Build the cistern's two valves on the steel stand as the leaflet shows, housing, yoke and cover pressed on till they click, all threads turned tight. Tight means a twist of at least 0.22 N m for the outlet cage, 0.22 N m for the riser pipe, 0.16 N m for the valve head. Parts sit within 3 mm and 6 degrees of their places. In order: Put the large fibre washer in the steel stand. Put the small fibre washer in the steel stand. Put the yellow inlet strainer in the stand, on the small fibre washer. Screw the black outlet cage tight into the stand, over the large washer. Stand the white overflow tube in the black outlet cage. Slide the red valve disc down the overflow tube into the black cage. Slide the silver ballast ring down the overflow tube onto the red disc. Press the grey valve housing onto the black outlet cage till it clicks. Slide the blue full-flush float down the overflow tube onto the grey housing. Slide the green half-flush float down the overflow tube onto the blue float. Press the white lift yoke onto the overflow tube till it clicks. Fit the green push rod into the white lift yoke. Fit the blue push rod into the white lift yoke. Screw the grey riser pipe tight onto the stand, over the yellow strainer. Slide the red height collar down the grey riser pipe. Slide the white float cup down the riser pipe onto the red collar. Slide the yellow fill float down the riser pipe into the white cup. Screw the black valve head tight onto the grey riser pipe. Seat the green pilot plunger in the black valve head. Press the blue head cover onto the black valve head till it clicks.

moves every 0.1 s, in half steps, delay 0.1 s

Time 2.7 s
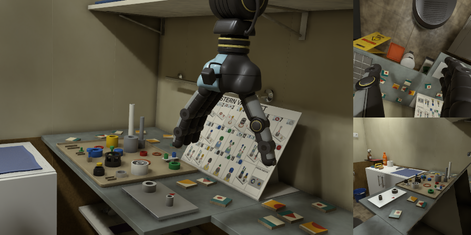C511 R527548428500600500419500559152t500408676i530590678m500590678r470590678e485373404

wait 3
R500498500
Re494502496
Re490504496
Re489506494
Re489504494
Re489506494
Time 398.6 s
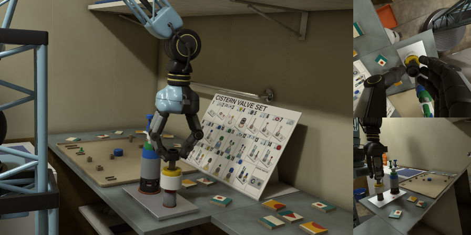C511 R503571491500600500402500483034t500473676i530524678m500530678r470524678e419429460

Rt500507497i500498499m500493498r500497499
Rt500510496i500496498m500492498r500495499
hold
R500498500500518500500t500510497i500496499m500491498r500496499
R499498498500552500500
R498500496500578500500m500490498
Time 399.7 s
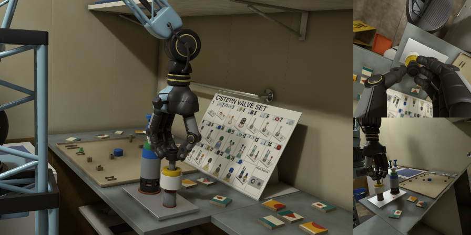C511 R503571490500600500423500564031t500475675i530519676m500529678r470517676e418429462

R497500499500590500500
R497498499499590498500
R497500499499590498500
R496500502500590500500
R498498501500590500500
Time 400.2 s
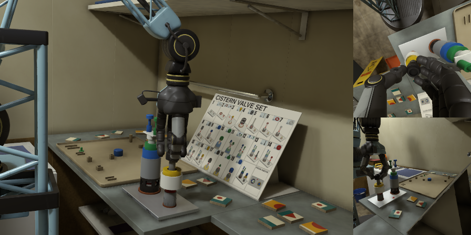C511 R503571489500600500492500600030t500476675i530519676m500529678r470517676e416429464

R498500501500590500500
R496500502500590500500
R498498501500590500500
R499500503498590501500
R499500503498590501500
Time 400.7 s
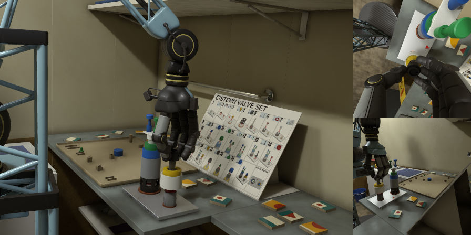C511 R502571490500600500565500576031t500476675i530519676m500529678r470517676e415429467

R499498503500592500500e490504524
R499498503499594498500
R499500503499594498500
R501500502500594500500
R501498502500596500500
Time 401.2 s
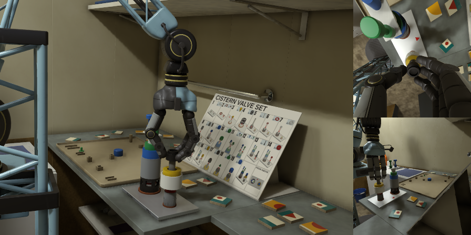C511 R502571490500600500600500504030t500476675i530519676m500529678r470517676e413430472

R502498504500596500500
R502500504500598500500
R503500501500602500500
R503498501500604500500
R503498501500604500500
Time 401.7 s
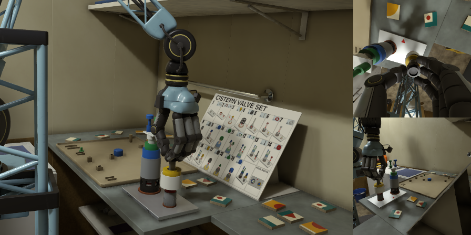C511 R502571491500600500574500432030t500476675i530519676m500529678r470517676e410432481

R503500501500574500500
hold
R501498497500506500500
hold
hold
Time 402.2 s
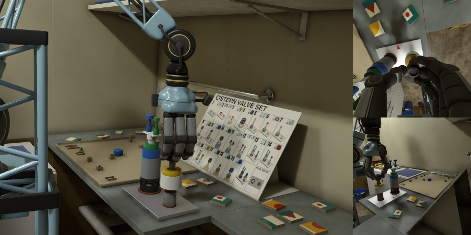C511 R502571491500600500530500405030t500476675i530519676m500529678r470517676e408435489

Rt500505499m500493499
Rt500501500m500499500
Rt500499500i500501500m500501500r500501500
R500500500
Rt500499499i500502500m500501499r500502500
Ri500502500m500501500r500502500
Rt500497500i500504500m500504500r500504500
Rt500496500
Rt500497500m500502500
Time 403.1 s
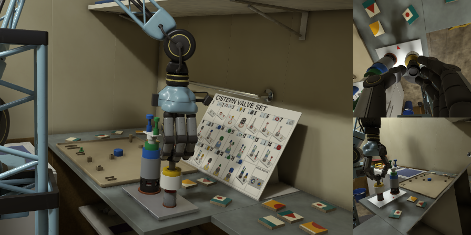C511 R502571491500600500531500405037t500472675i530522676m500533678r470520677e408435488

Ri500504501m500499500r500507501
R499500498500484500500t500497500i500506501m500500499r500509501
R501500497500448500500t500496500i500507501r500509501
R500500496500416500500m500499500
R501498497500402500500i500504501
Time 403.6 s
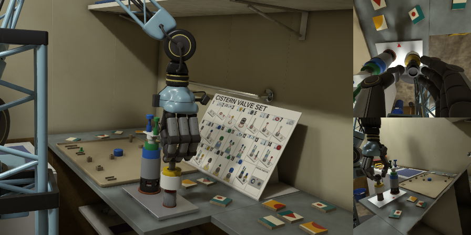C511 R502571491500600500552500414043t500468675i530529677m500534678r470529677e409434486

R499498498500400500500i500502501
R502498499500402500500m500499500
R501500497500402500500m500499500
R500500500500404500500
R498500501501406502500
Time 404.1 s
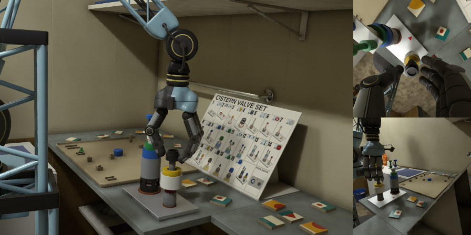C511 R503571490500600500597500476043t500466675i530532678m500532678r470531678e413431475

R500500500501406502500
R500500500500406500500
R500500500500408500500
R498500501500408500500
R500500500500406500500
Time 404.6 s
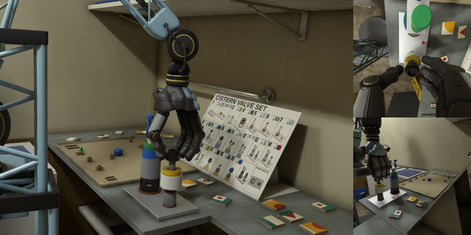C511 R502571490500600500578500562043t500466675i530532678m500532678r470531678e415430469

R499500498500408500500
R499498498501410502500
R500500500501410502500
R503500501500410500500
R500500500500410500500
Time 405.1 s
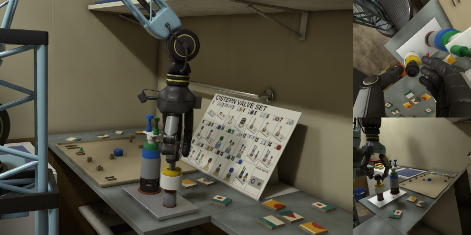C511 R502571490500600500516500599043t500466675i530532678m500532678r470531678e416429466

R500500500500412500500
R502500499500412500500
R502500499500410500500
R502498499500410500500
R500500500500410500500
